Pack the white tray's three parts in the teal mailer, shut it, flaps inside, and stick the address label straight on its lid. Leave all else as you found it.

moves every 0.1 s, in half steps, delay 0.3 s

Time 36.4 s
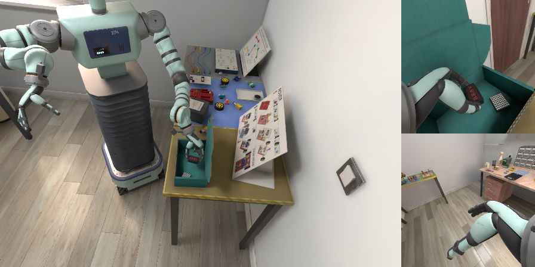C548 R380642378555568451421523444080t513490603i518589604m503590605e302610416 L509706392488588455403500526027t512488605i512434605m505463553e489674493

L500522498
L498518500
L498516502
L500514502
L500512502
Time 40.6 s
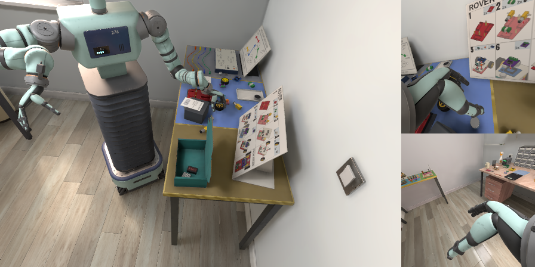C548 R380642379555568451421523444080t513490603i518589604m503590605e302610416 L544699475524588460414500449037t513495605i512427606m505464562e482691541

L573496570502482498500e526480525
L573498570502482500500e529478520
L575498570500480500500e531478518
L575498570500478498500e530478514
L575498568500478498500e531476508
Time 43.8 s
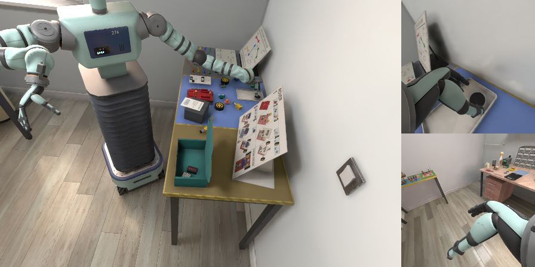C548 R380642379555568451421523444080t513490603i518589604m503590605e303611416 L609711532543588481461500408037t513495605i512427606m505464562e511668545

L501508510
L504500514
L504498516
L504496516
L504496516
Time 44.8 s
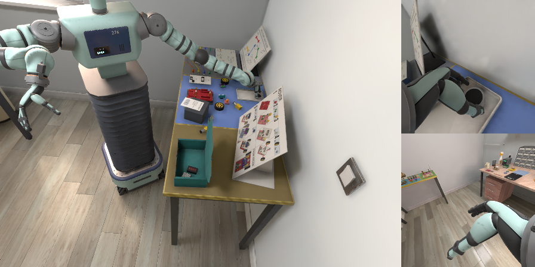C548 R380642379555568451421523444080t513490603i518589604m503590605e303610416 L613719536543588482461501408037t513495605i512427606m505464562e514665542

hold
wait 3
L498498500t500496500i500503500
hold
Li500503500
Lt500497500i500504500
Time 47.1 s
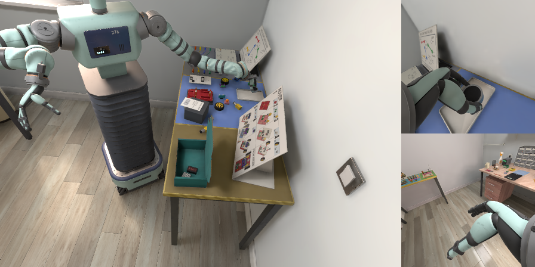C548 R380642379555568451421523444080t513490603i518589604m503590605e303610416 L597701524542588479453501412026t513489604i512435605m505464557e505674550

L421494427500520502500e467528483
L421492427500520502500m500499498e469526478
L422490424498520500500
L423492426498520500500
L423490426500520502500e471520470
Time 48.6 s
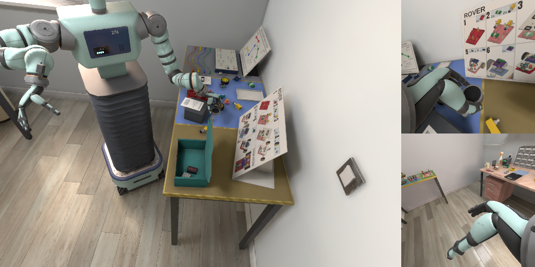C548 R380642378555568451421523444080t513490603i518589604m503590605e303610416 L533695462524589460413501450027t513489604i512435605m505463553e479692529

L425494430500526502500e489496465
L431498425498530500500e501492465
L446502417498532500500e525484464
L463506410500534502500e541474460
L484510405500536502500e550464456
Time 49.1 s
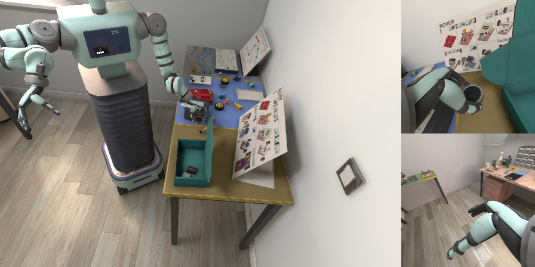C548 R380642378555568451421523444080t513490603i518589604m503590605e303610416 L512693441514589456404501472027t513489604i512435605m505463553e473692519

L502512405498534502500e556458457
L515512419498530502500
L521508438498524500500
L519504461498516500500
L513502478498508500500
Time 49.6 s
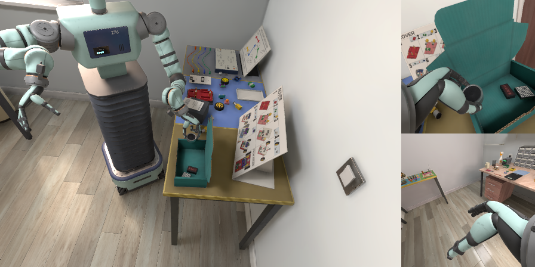C548 R380642378555568451421523444080t513490603i518589604m503590605e303610416 L506696417500589454400501501027t513489604i512435605m505463553e484685507

L507500491498504500500
hold
L502496502
hold
hold
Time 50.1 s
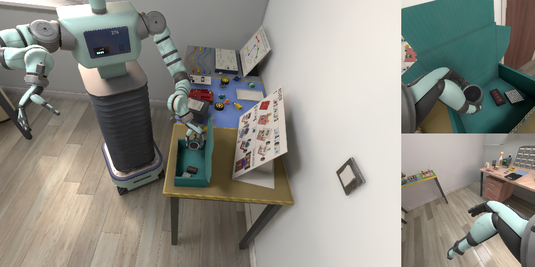C548 R380642378555568451421523444080t513490603i518589604m503590605e302610416 L509699406494589454401501514027t513489604i512435605m505463553e490679502

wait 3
L503498506
hold
L501496504
hold
hold
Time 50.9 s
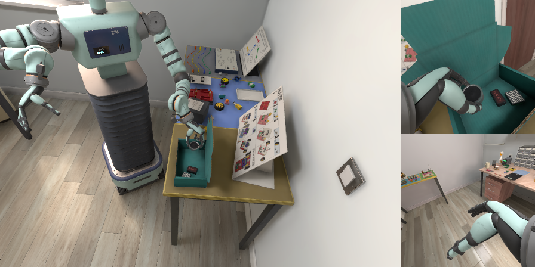C548 R380642378555568451421523444080t513490603i518589604m503590605e302610416 L509699406494589454401500514027t513489604i512435605m505463553e490679503

L500512498
L499528492
L500540488
L500548486e503494492
L500550488498500502500
L501544490
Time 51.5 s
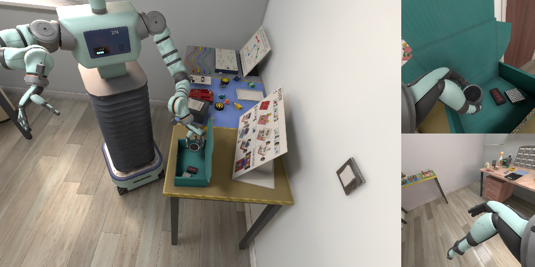C548 R380642378555568451421523444080t513490603i518589604m503590605e302610416 L509702405494589454401500514027t513489604i512435605m505463553e490679503

L499532494
L500522498
L500518500
L500516500
L500514500
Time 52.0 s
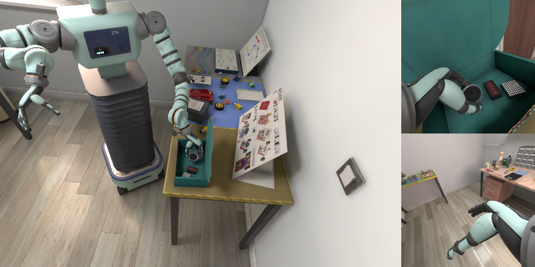C548 R380642378555568451421523444080t513490603i518589604m503590605e302610416 L509714402493588454401500514027t513489604i512435605m505463553e489678500

L502512502
L500506502
hold
hold
hold
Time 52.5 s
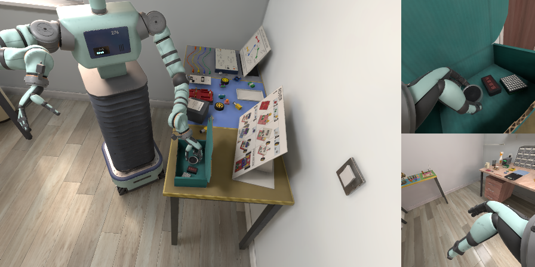C548 R380642378555568451421523444080t513490603i518589604m503590605e302610416 L509720401493588453401500514027t513489604i512435605m505463553e488678500

L501498504t500492499i501507499
Lt500499500i500501500
L500498502t500501500i500499500
Lt500502500i500499500
L500496502t500502500i500498500
L500492502t500503500i500498500
L501478504t500506500i500493500m500501503
L501462506t500504500m500501506
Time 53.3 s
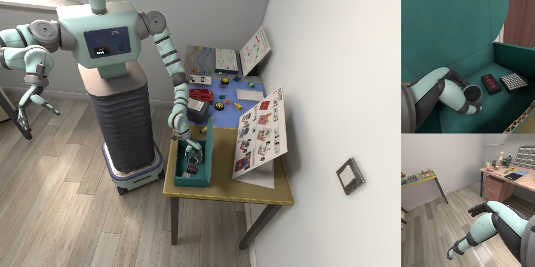C548 R380642378555568451421523444080t513490603i518589604m503590605e302610416 L509721401493588453401500514030t513490604i512433605m505463553e488679500

L500446512m500501506e513496506
L499430518m500500505
L493416523498502500500m500500504
L483408525496504501500
L466408519494506503500e496502503
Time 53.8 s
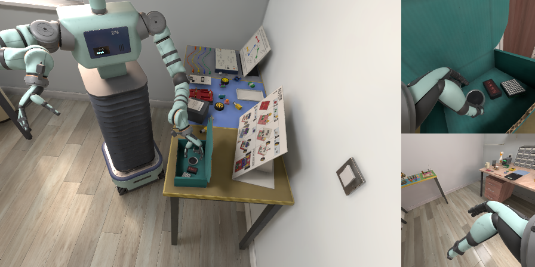C548 R380642378555568451421523444080t513490603i518589604m503590605e302610416 L509715401493588453401500514037t513495605i512427605m505464557e489678501

L449412511491510505500e491502493
L438420505489512506500e482504488
L434430502489512506500e478506485
L439442501489512506500
L450456503490510503500
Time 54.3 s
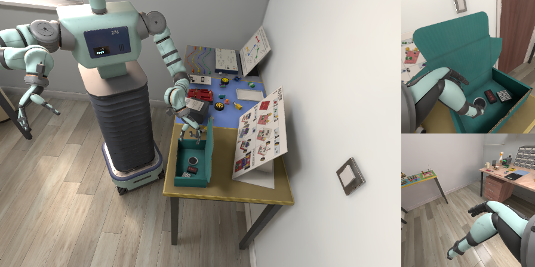C548 R380642379555568451421523444080t513490603i518589604m503590605e302610416 L504692406490586450402499518038t513496604i512426605m505464562e489680503

L464470503494506503500
L480482503
L492490501498502500500
L498496502
hold
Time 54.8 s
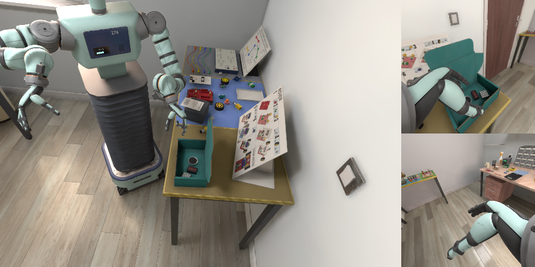C548 R380642378555568451421523444080t513490603i518589604m503590605e302610416 L488676406481580444404497528038t513496604i512426605m505464562e483681499

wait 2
Lt500501500i501498500m500500504
Lt500506501i502493501m499497518
Lt500511500i504489500m498479536
Lt500512498i504490499m498459537
Lt500509498i503492498m499451524
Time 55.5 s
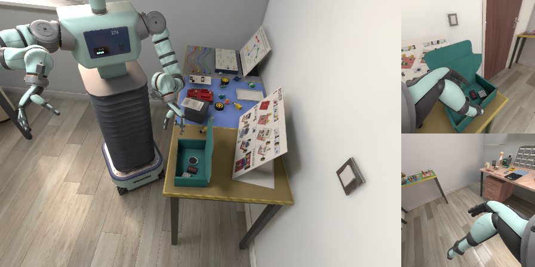C548 R380642378555568451421523444080t513490603i518589604m503590605e302610416 L486675406480580443404497529038t513496604i513426605m505464563e483681499

Li502495499m500470509
Lm500482501
hold
Lm500495499
B500498502
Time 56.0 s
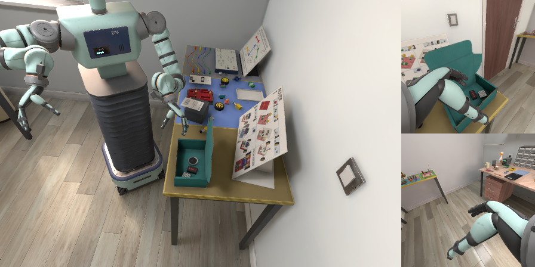C548 R380642378555568451421523444080t513490603i518589604m503590605e302610416 L486675406480580443404497529079t513509604i517413604m503422606e483681499

B502493509
B504486518
B506478527
B508471535
B510465543
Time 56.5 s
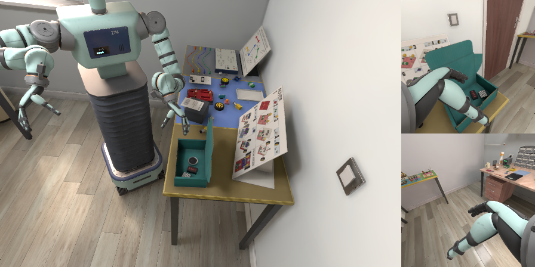C548 R381642378555568451421523443080t513490603i518589604m503590605e303610414 L486675406481580443404497529080t513511603i518411604m503411605e482681499

B512460550
B514454557
B516450563
B518446568
B519442572
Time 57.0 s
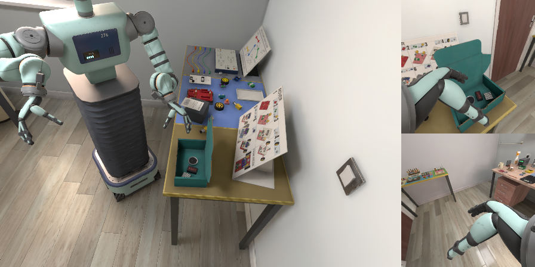C548 R389642364562568460431523432080t513490603i518589604m503590605e306611389 L489675408489580441401497514080t513511603i518411604m503410605e471681499

B519439576
B520437579
B521437580
B521436580
B521437579
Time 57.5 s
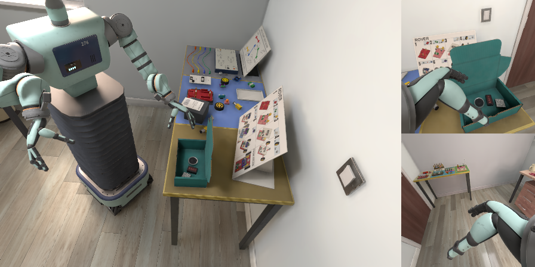C548 R409642343570568478451523416080t513490603i518589604m503590605e323611345 L493675412506580440401497487080t513511603i518411604m503410605e452681495

B521438578
B520440576
B518443572
B517446568
B516450562
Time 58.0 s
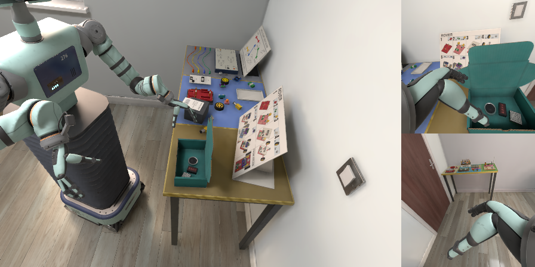C548 R437642326574568500479523405080t513490603i518589604m503590605e355611302 L497675417524580445409497458080t513511603i518411604m503410605e433681485

B514455555
B512461549
B510467542
B508473534
B506479526
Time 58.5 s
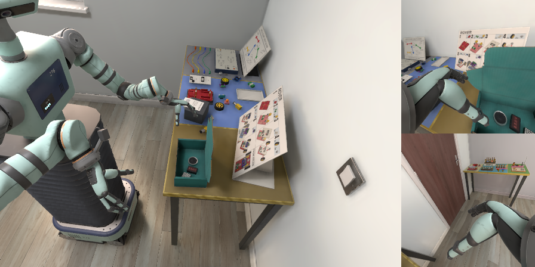C548 R464642319571568519503524403080t513490603i518589604m503590605e390611276 L499675423537580452423497436080t513511603i518411604m503410605e419681472

B503486517
B501494508
hold
hold
hold
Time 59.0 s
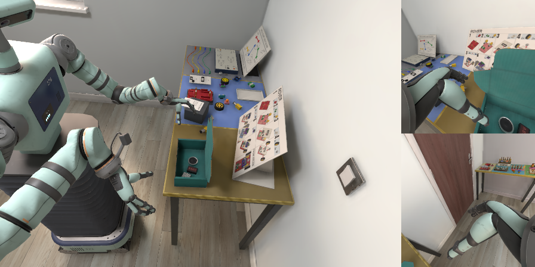C548 R476642319569568527515523404080t513490603i518589604m503590605e409610267 L499675426542580457431497428080t513511603i518411604m503410605e414681465

hold
hold
hold
hold
hold
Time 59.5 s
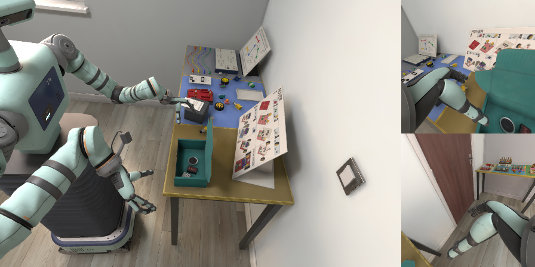C548 R477642320569568527515523404080t513490603i518589604m503590605e409610266 L499675427542580457431497427080t513511603i518411604m503410605e414681465

hold
R498504502e502506502 L498506502e502506500
R500522500e504516499 L498522500e504524499
R500538502e506530499 L500538502e506542499
R500544502e508538499 L500544502e506552497
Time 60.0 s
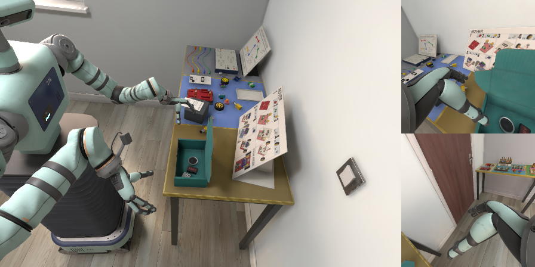C548 R477642319568568527515523404080t513490603i518589604m503590605e409610266 L499675426542580457431497427080t513511603i518411604m503410605e414681465

R500540502e506536499 L498540502500500500500e508552497
R496528503500500500500e504532499 L496530501e511548494
R492512501e502520500 L496512501e509530495
R494496501 L496496503
hold
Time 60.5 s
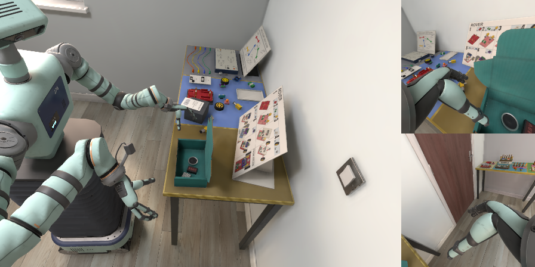C548 R477652319568568527515523404080t513490603i518589604m503590605e410618266 L499684426542580457431497427080t513511603i518411604m503410605e415692465

hold
hold
hold
hold
R501498504506504497500
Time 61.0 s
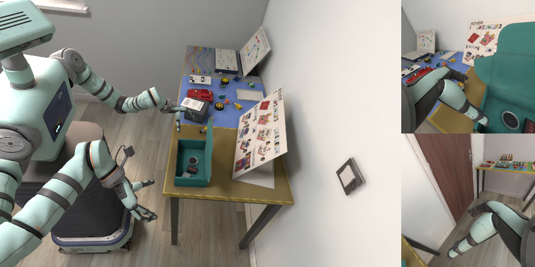C548 R477654319568568527515523404080t513490603i518589604m503590605e410620266 L499687426542580457431497427080t513511603i518411604m503410605e416696464

R505498505513510494500
R511498506521516491500
R516498510530522486500
R522498511542530482500 L498498500
R526500510550538481500
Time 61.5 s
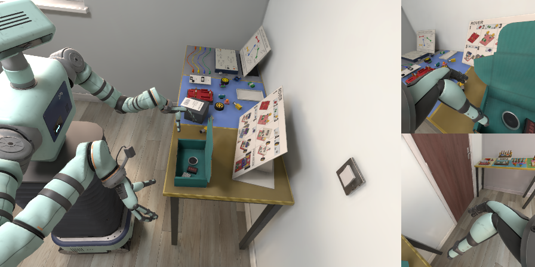C548 R478655320571565528512528405080t513490603i518589604m503590605e410621266 L499687426542580457431497427080t513511603i518411604m503410605e416696464

R528502510558544480500
R530504512568550480500
R532506512574556479500
R532510512580562478500e521538507
R532516512588566481500
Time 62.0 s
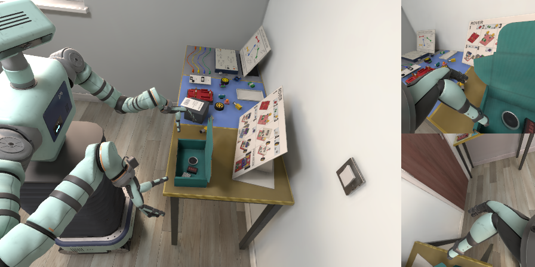C548 R485655322588541526492565424080t513490603i518589604m503590605e414624267 L499687426542580457431497427080t513511603i518411604m503410605e416696464

R532522514595570484500
R533526515599576488500
R531530518604578493500
R529534522607580497500
R528536528609582500500e516548516
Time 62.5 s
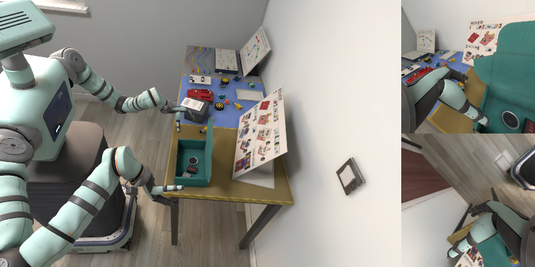C548 R495659324598518489483598505080t513490603i518589604m503590605e419634270 L499687426542580457431497427080t513511603i518411604m503410605e416696464

R529538532612580504500e512546516
R528536536612578508500e511548519
R528532538611578512500e509550521
R530530538609574514500e507550521
R529524536608570517500e503548520
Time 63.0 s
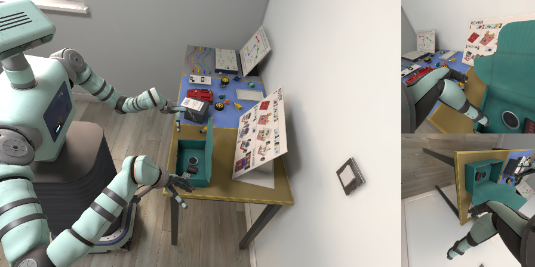C548 R504670329571553454524543587080t513490603i518589604m503590605e424646274 L499687426542580457431497427080t513511603i518411604m503410605e416696464

R531520534604566519500e501546520
R531516530600562520500e501544522
R529512522594558521500e499542520
R527510516588552520500e497540519
R526508512580546519500e497536519
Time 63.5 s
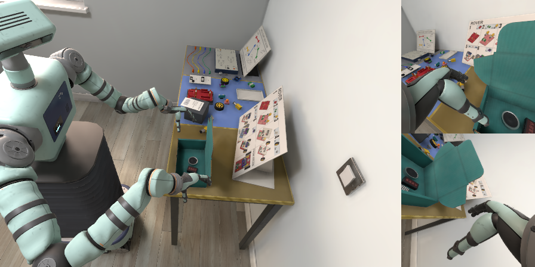C548 R511680341535594498580472553080t513490603i518589604m503590605e425659279 L499687426542580457431497427080t513511603i518411604m503410605e416696464

R523506509573540518500e497532519
R521504505565536515500e496528517
R516504502554530512500e496524515
R512504498544524512500e496520513
R508502499536520509500e497516510
